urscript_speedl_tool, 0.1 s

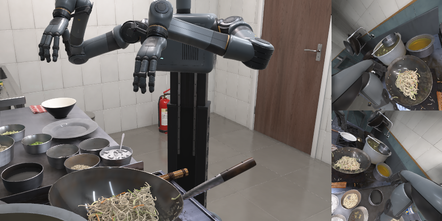R -384 195 1213, 0 100 0, -26 0 -97, 96, tips 17 -13 122, 29 106 124, 6 107 125, -18 107 121. L -59 238 966, 0 100 0, 26 0 97, 96, tips 17 13 122, 29 -106 123, 6 -107 125, -18 -107 121. Camera 636, 0 32 95, 100 1 0

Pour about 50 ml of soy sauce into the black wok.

speedl(in_tool([-0.001, 0.000, 0.000, 0.00, 0.00, 0.00]), a=5) # right
rq_move(0) # right
set_thumb([0.000, 0.000, 0.000]) # right
set_index([0.000, 0.000, 0.000]) # right
set_middle([0.000, 0.000, 0.000]) # right
set_ring([0.000, 0.000, 0.000]) # right
speedl(in_tool([0.001, 0.000, 0.001, 0.00, 0.00, 0.00]), a=5) # left
rq_move(0) # left
set_thumb([0.000, 0.000, 0.000]) # left
set_index([0.000, 0.000, 0.000]) # left
set_middle([0.000, 0.000, 0.000]) # left
set_ring([0.000, 0.000, 0.000]) # left
